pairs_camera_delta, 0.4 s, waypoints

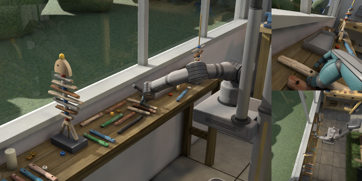R 43 68 2085, -42 64 65, 60 -34 72, 19, tips 13 17 104, 12 61 106, 6 37 62. Base. Camera 957, 0 -91 -42

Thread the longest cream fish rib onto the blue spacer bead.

position x=-2 y=+3 z=+4 rotation rx=+0.0 ry=-0.1 rz=+0.0 grip=-5 thumb thumb_x=+0 thumb_y=+4 thumb_z=+0 index index_x=+0 index_y=-5 index_z=+0 middle middle_x=+0 middle_y=+0 middle_z=+0 | base forward=+0 left=+0 turn_left=+0.0
